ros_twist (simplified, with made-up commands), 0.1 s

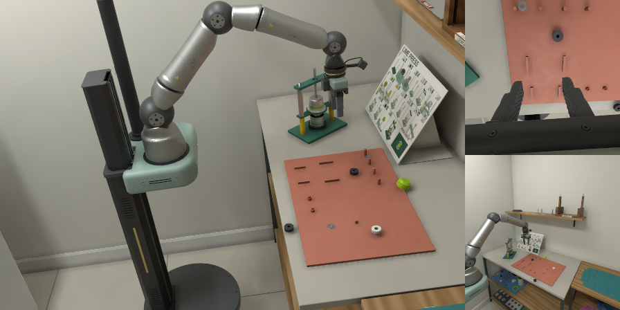R 633 -63 237, 1 -7 -100, 6 -100 7, 50. Base. Camera 310 -1575 1086, -2 84 -54, 99 -6 -13

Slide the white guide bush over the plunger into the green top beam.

twist: {linear: {x: 0.014, y: -0.262, z: -0.115}, angular: {x: 0.00, y: -0.19, z: -0.50}}
gripper: {position: 0.050}
cmd_vel: {linear: {x: 0.000, y: 0.000}, angular: {z: 0.00}}
